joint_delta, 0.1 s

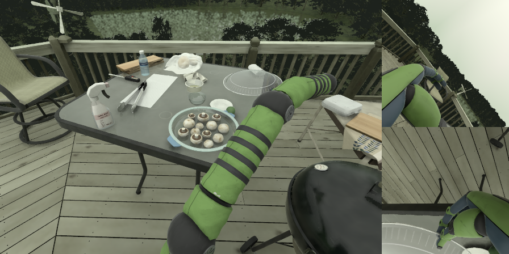R joints 119 33 -5 51 60 77 87, -105 -1015 1075, 76 -64 -12, -9 8 -99, 0, tips 14 34 147, 24 48 144, 5 50 144. L joints -30 -17 -15 132 -59 -26 116, 491 81 1318, 24 -97 -2, -96 -24 -12, 118, tips 15 27 141, 23 -110 144, 6 -110 144. Torso joints 393. Camera 0 -81 1517, 28 -72 -63, -93 -36 0

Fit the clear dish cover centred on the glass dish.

R502493500503501505502499t503524497i496485493m500492496
